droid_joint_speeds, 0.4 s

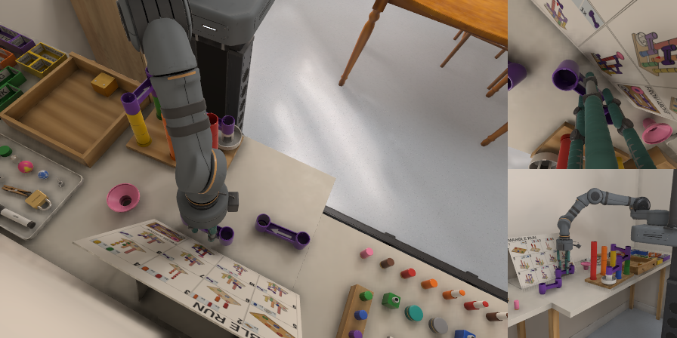R joints 20 -65 73 67 -12 45 -51, 541 269 52, 1 0 -100, 100 -10 1, 38. Torso joints 860. Base. Camera 747 394 791, -49 -9 -87, -36 93 11

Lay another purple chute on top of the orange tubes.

[0.48, -0.49, -0.67, 0.70, 0.01, -0.04, -0.02, 0.74, 0.000, 0.000, 0.000, 0.000]
